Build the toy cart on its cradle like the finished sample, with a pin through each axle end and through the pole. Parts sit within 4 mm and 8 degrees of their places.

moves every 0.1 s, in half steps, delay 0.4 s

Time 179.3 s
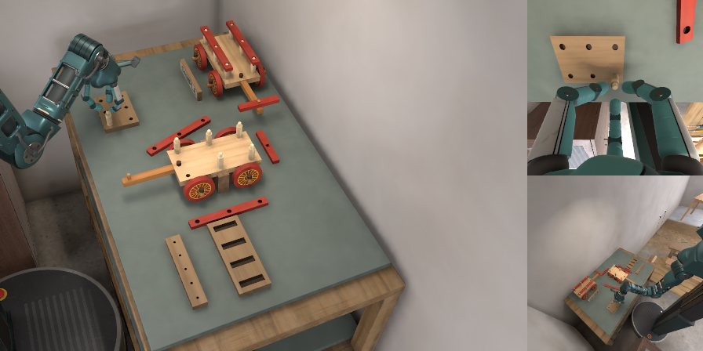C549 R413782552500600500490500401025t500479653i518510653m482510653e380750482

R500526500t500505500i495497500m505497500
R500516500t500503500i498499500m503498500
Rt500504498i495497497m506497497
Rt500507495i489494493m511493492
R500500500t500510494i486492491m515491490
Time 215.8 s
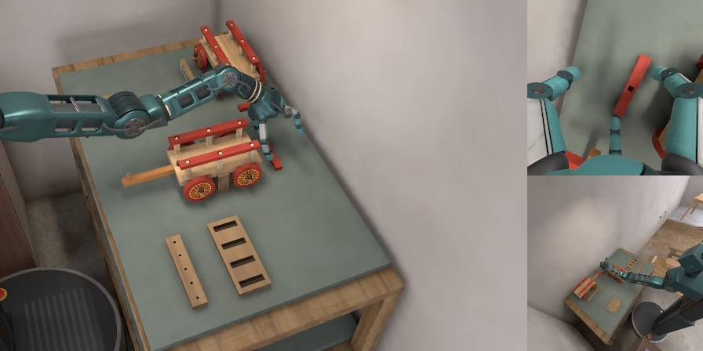C549 R528794538535593487408531475115t500434653i557533653m443533652e436748507

R510500461500508500500
R511500460500508500500
R510500461500508500500
R511500460500508500500
R511500460500508500500
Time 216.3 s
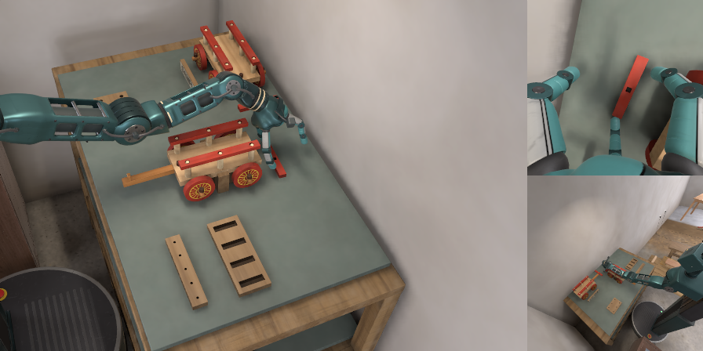C549 R531794529534593485407531480115t500434653i557533653m443533652e437749503

R511500460500508500500
R513498462500508500500
R511500463499506498500
R511500460499506498500
R511500460500508500500
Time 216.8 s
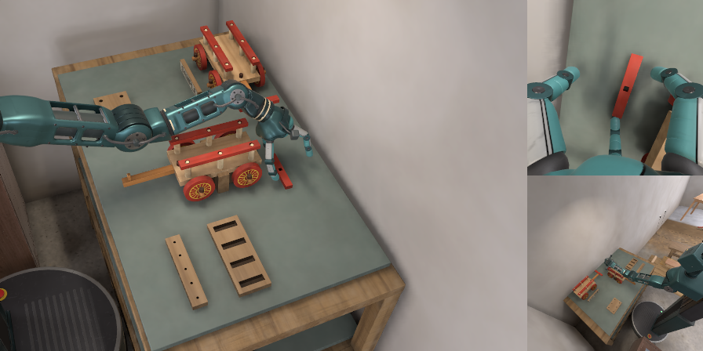C549 R534794519533593483406531486115t500434653i557533653m443533652e439750499

R511500460500508500500
R510500461500508500500
R510500461500508500500
R511498463500508500500
R511500463500506500500
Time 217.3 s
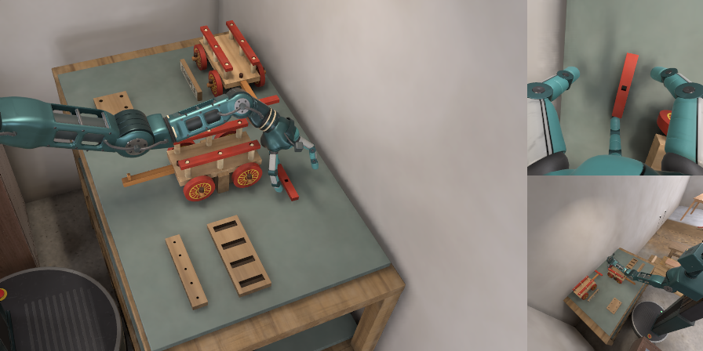C549 R537794509532593480405531493115t500434653i557533653m443533652e441750495

R509500470500506500500
R506500479
R504498489
hold
hold
